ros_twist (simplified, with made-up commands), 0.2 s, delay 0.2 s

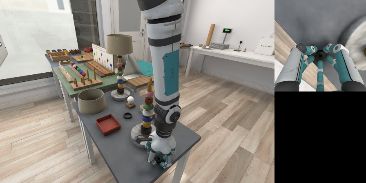R 536 -69 18, 0 0 -100, 99 12 0, 38, tips 0 -27 146, 26 -8 146, 16 22 146, -16 22 147, -26 -8 147. Base. Camera 241 -292 528, 53 71 -48, 81 -58 4

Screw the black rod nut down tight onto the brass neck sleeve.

twist: {linear: {x: 0.000, y: 0.000, z: 0.000}, angular: {x: 0.00, y: 0.00, z: 0.00}}
gripper: {position: 0.037}
thumb: {thumb_x: 0.000, thumb_y: 0.008, thumb_z: 0.000}
index: {index_x: -0.005, index_y: 0.004, index_z: 0.000}
middle: {middle_x: -0.006, middle_y: -0.004, middle_z: 0.000}
ring: {ring_x: 0.006, ring_y: -0.007, ring_z: -0.001}
little: {little_x: 0.009, little_y: 0.001, little_z: -0.001}
cmd_vel: {linear: {x: 0.000, y: 0.000}, angular: {z: 0.00}}
